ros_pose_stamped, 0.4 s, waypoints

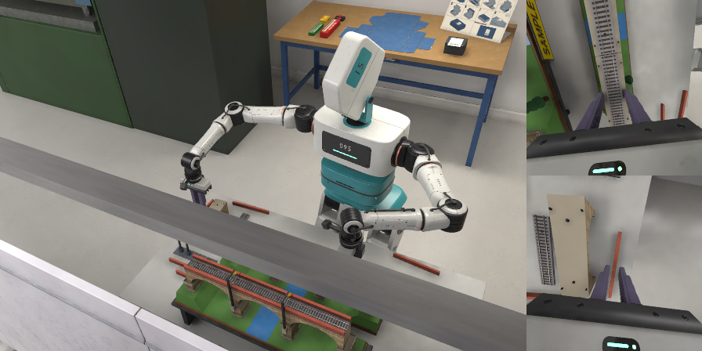R 450 -526 45, 0 0 -100, 16 -99 0, 21. L 490 222 174, 0 0 -100, -99 -17 0, 48. Base. Camera 1363 680 1444, -57 -51 -64, -62 78 -8
right_pose: {position: {x: 0.4501, y: -0.5259, z: 0.0449}, orientation: {x: -0.997, y: -0.082, z: 0.001, w: 0.000}}
right_gripper: {position: 0.0210}
left_pose: {position: {x: 0.4899, y: 0.2223, z: 0.1737}, orientation: {x: 0.763, y: -0.646, z: 0.001, w: 0.002}}
left_gripper: {position: 0.0478}
base: {forward: 0.0000, left: 0.0000, turn_left: 0.000}

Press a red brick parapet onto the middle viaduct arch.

right_pose: {position: {x: 0.4503, y: -0.5268, z: 0.0275}, orientation: {x: -0.997, y: -0.082, z: 0.000, w: 0.000}}
left_pose: {position: {x: 0.4762, y: 0.2413, z: 0.1993}, orientation: {x: 0.763, y: -0.646, z: 0.001, w: 0.002}}
base: {forward: 0.0000, left: 0.0000, turn_left: 0.001}
